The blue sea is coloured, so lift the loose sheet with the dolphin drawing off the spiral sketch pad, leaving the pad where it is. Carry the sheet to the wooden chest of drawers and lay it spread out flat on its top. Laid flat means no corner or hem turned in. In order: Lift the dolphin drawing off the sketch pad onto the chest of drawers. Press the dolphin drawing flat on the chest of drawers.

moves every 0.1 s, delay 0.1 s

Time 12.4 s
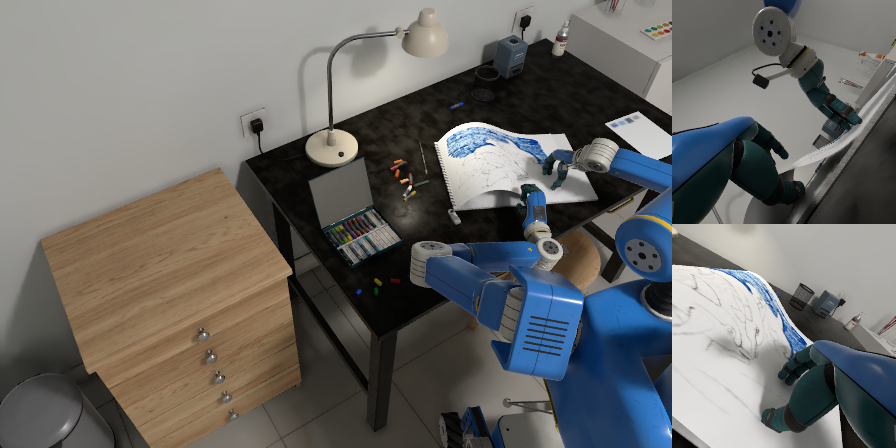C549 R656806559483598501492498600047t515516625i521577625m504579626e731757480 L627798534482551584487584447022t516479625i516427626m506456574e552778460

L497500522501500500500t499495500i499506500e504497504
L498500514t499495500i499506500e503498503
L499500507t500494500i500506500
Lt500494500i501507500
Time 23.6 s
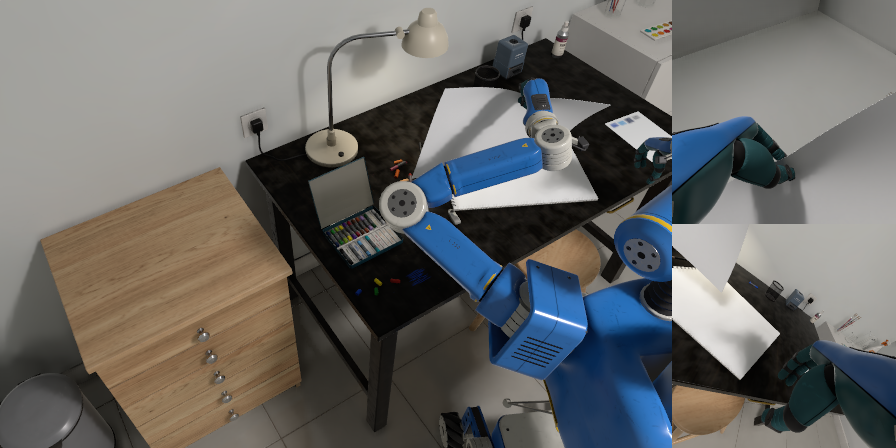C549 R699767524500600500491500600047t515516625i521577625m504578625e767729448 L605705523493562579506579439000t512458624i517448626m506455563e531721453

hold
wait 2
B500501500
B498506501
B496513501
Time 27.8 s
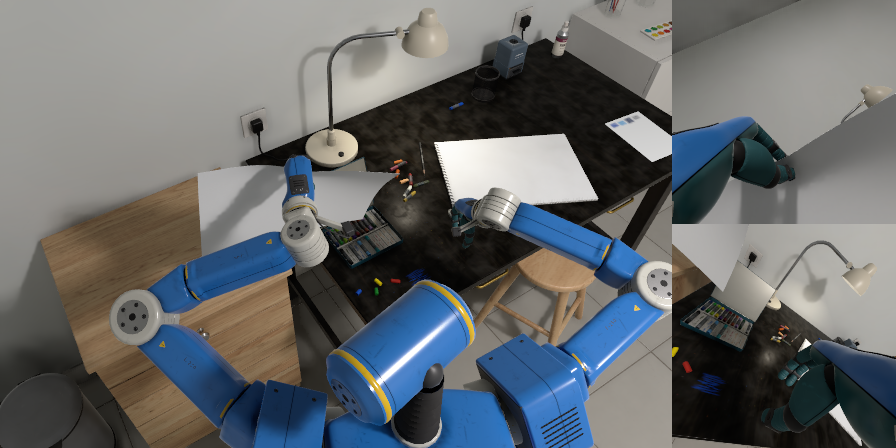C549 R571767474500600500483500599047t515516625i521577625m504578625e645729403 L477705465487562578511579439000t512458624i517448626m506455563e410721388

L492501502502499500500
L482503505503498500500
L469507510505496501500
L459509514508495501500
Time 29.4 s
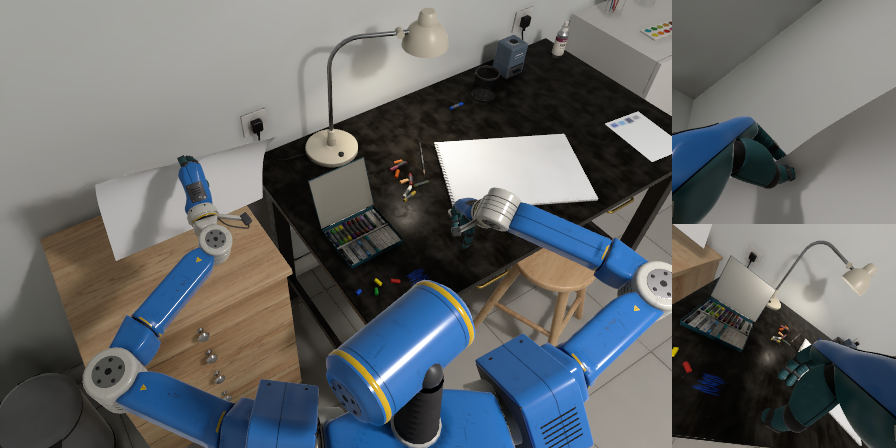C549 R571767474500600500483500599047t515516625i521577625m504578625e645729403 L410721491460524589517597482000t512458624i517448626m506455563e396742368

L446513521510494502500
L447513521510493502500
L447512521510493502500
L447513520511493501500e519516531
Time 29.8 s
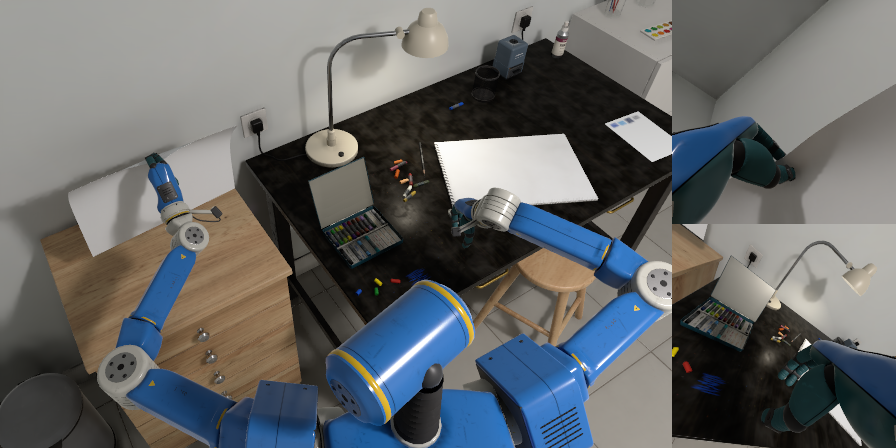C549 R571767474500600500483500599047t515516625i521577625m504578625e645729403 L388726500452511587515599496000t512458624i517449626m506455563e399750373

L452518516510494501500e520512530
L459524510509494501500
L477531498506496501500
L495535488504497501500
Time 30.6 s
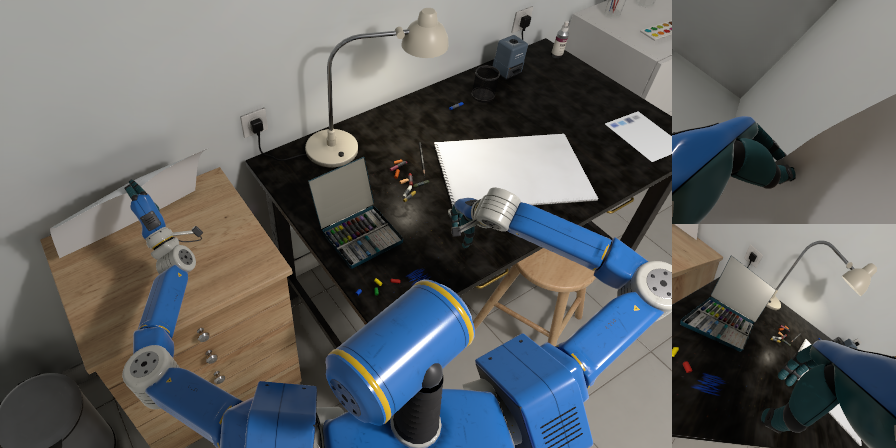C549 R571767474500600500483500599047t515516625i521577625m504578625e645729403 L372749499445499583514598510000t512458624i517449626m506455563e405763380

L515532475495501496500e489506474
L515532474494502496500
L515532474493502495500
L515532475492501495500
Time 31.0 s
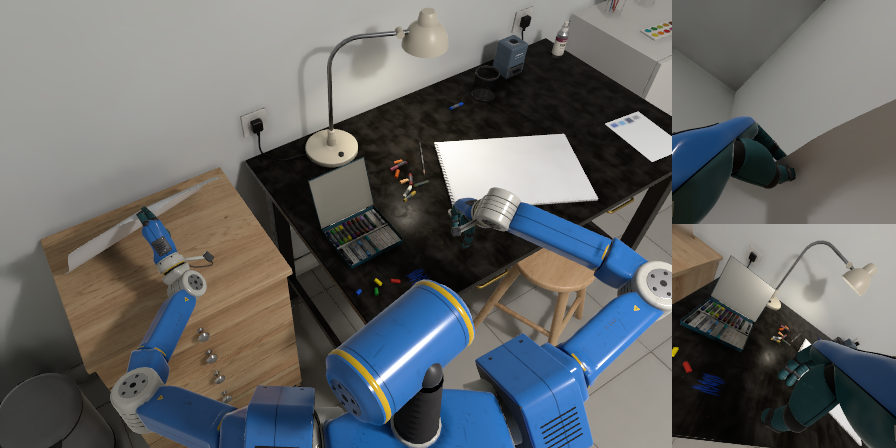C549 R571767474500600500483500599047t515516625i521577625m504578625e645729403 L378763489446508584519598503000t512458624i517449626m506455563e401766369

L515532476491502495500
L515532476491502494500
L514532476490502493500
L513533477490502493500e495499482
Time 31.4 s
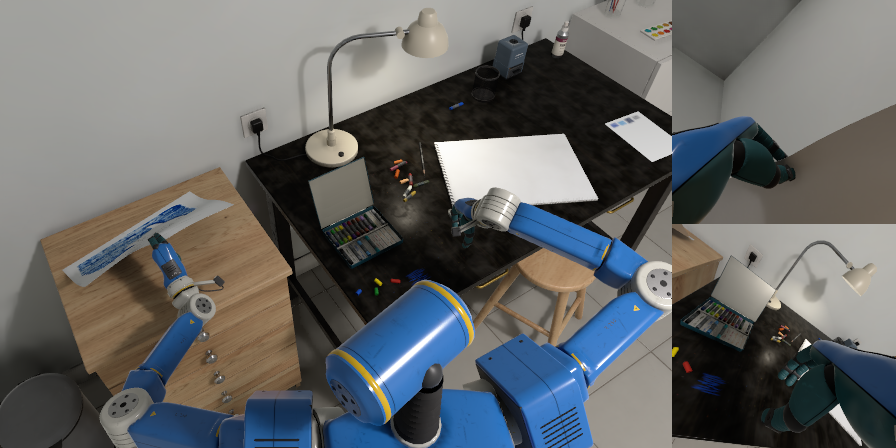C549 R571767474500600500483500599047t515516625i521577625m504578625e645729403 L384777479449523583527596490000t512458624i517448626m506455563e397768360

L511532480489502493500e495496485
L510532483489502493500e496496487
L508528487489502493500
L506525490490502493500
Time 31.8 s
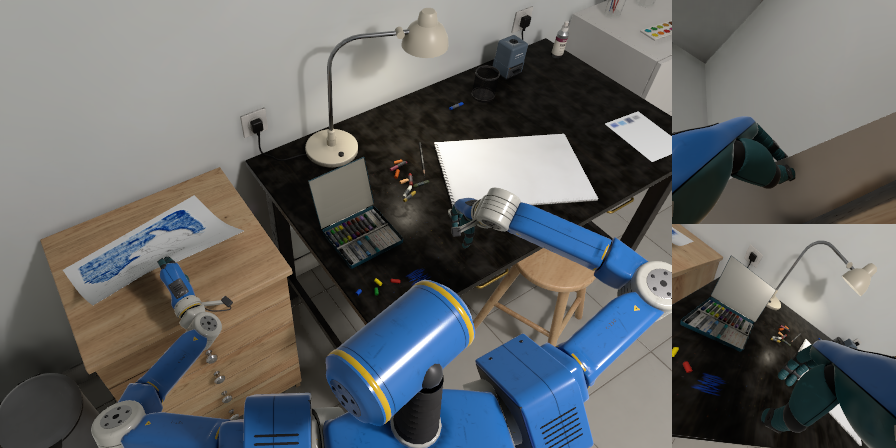C549 R571767474500600500483500599047t515516625i521577625m504578625e645729403 L388791472455539580535590476000t512458624i517448626m506455563e395767353

L504523492490502493500
L504522494490502494500
L503519495491502494500
L502515496493502495500
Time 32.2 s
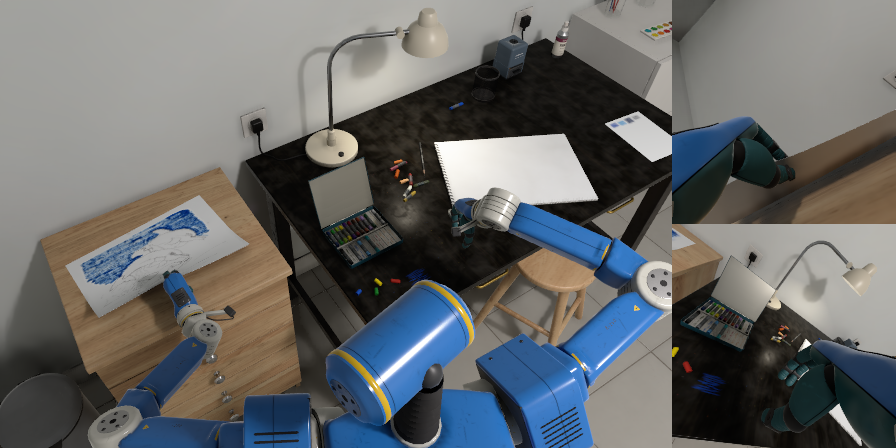C549 R571767474500600500483500599047t515516625i521577625m504578625e645729403 L390801469461554575542583463000t512458624i517448626m506455563e395766350

L501508497
L501502498
hold
hold
hold
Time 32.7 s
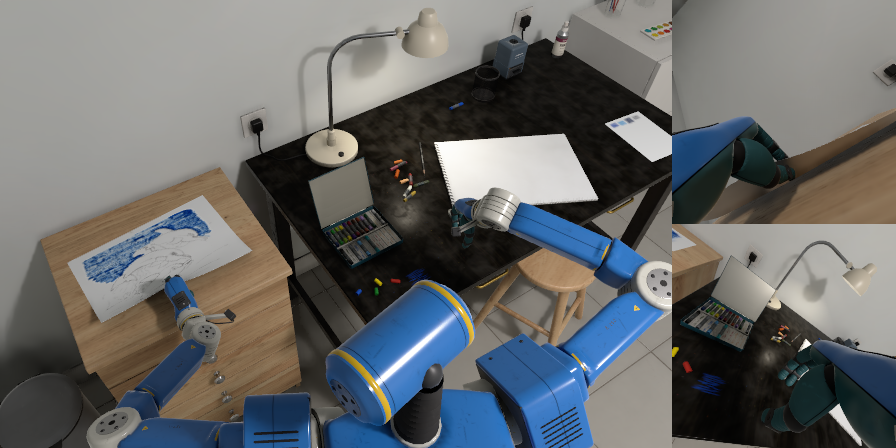C549 R571767474500600500483500599047t515516625i521577625m504578625e645729403 L391805468464558573545579459000t512458624i517448626m506455563e394766349

hold
L501497500
hold
L501498500
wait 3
Lt504483493i503518492m500500501
Lt504498498i501502498m500501505
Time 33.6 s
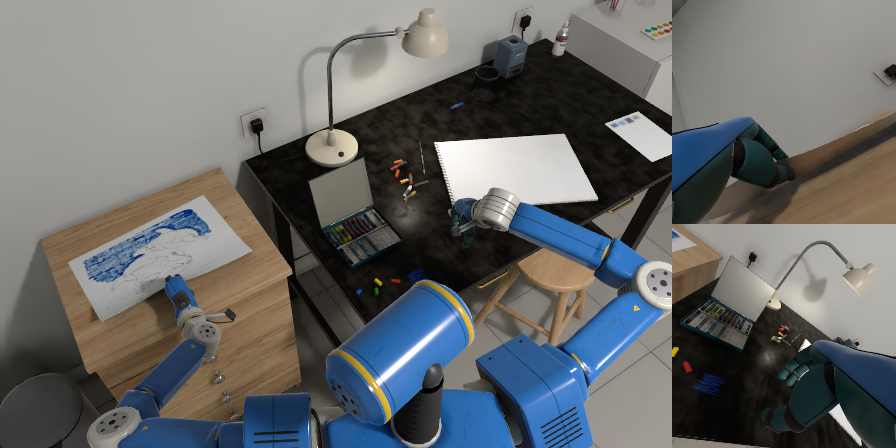C549 R571767474500600500483500599047t515516625i521577625m504578625e645729403 L391805469464558573544579459000t512458624i517448626m506455563e394766349

Lt503515500i499486500m500501509
Lt502521501i497479501m500499508
Lt502523500i497478499m500500507
Lt500512500i498488499
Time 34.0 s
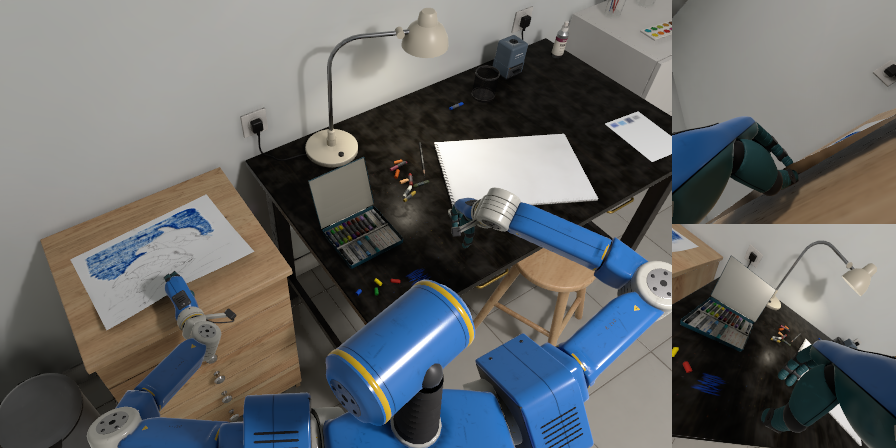C549 R571767474500600500483500599047t515516625i521577625m504578625e645729403 L391805469464558573544579459006t515468624i517438626m506456570e394766349

Lt500504500i500497499m500500502
Lm500500501
hold
Li500501500
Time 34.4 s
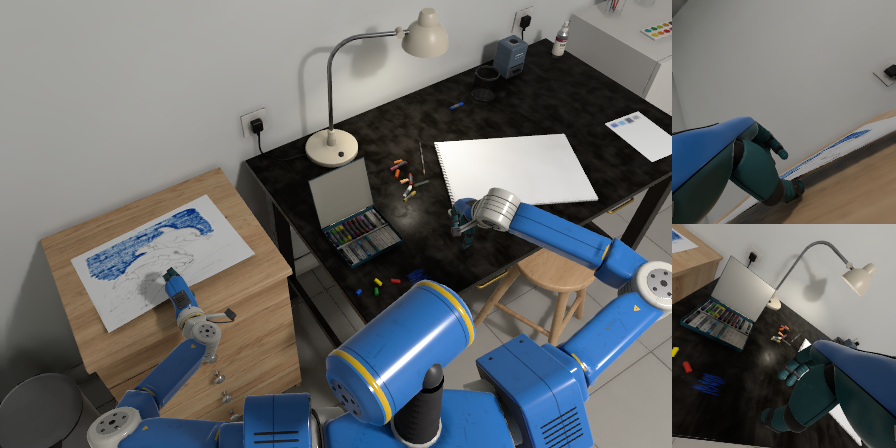C549 R571767474500600500483500599047t515516625i521577625m504578625e645729403 L391805469464558573544579459022t515478624i515427625m506456574e394766349

hold
Lt499502500
L502498496
L506498490t499503500
L510497483e497494492
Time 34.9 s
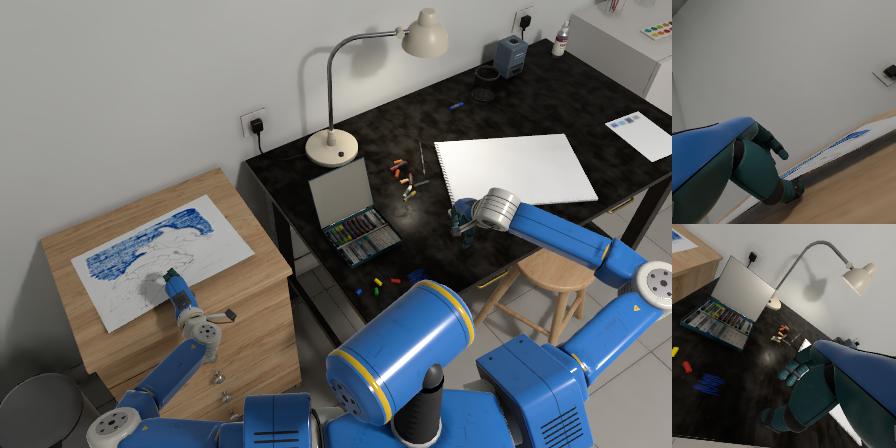C549 R571767474500600500483500599047t515516625i521577625m504578625e645729403 L391805468464558573545579458021t515478624i515427625m506456574e394766349

L513495478e496491489
L515494475499500500500e496490488
L515491475t501500500e496488488
L515487476497501501500t501499500
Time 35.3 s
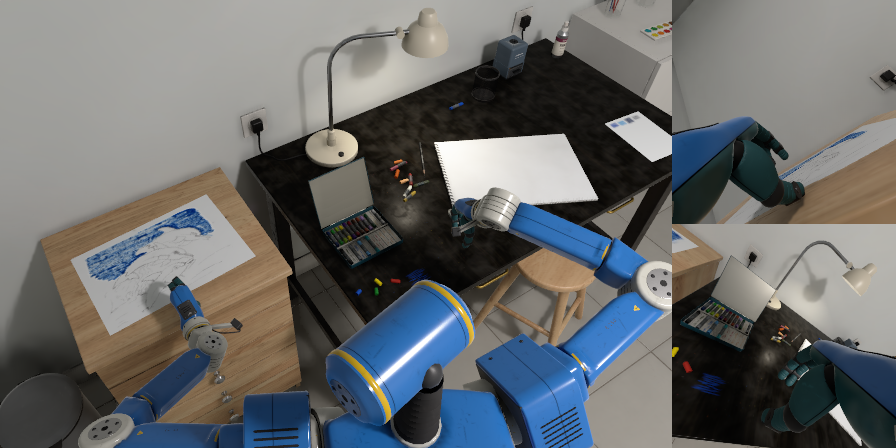C549 R571767474500600500483500599047t515516625i521577625m504578625e645729403 L396803459464559572545579458024t515480624i515427625m506456574e393763345

L515480476494501502500
L514472477491502503500t500499500
L514464479488503504500
L512465483488503504500
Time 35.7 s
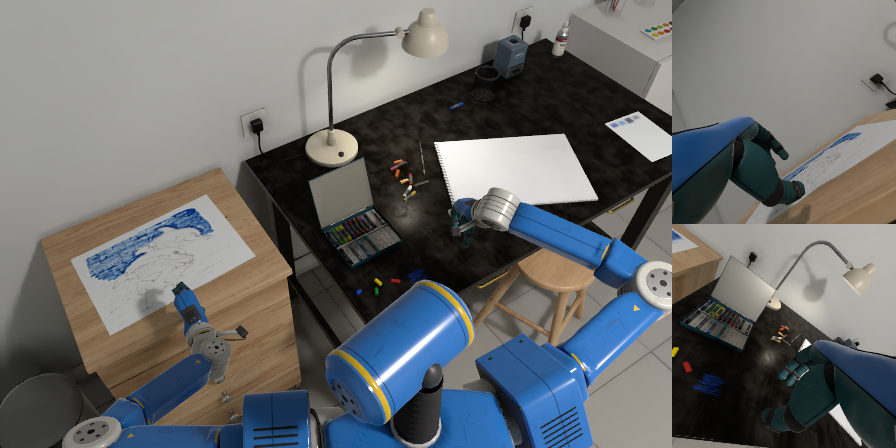C549 R571767474500600500483500599047t515516625i521577625m504578625e645729403 L402795450464564568541576450023t515480624i515427625m506456574e391753339

L510471487490502503500
L506482491493501502500
hold
hold
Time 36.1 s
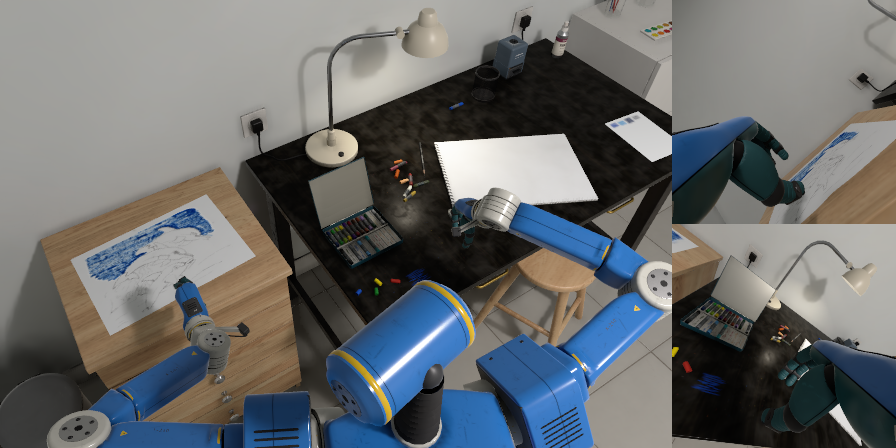C549 R571767474500600500483500599047t515516625i521577625m504578625e645729403 L405786445463571560537571440022t515479624i515427625m506456574e390738336

hold
hold
hold
hold
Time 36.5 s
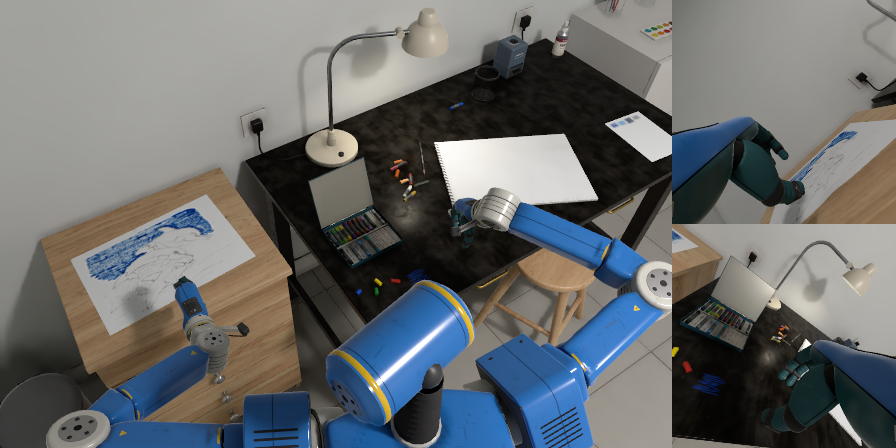C549 R571767474500600500483500599047t515516625i521577625m504578625e645729403 L405786445463571560537571440022t515479624i515427625m506456574e390738336

hold
hold
hold
hold
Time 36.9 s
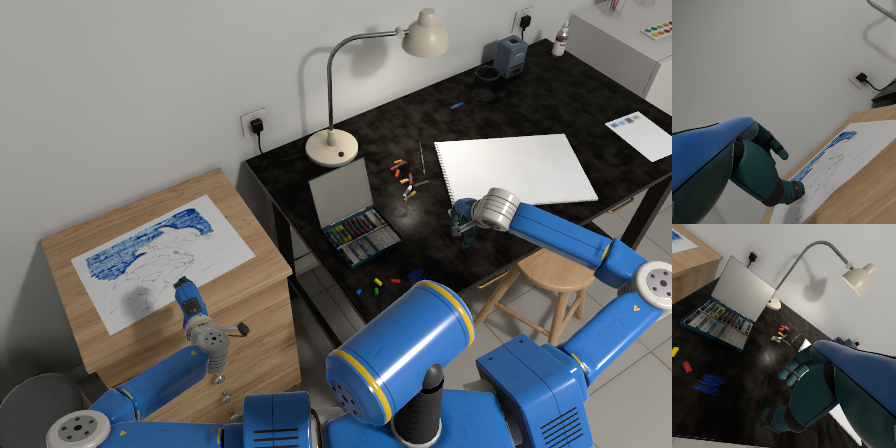C549 R571767474500600500483500599047t515516625i521577625m504578625e645729403 L405786445463571560537571440022t515479624i515427625m506456574e390738336

done
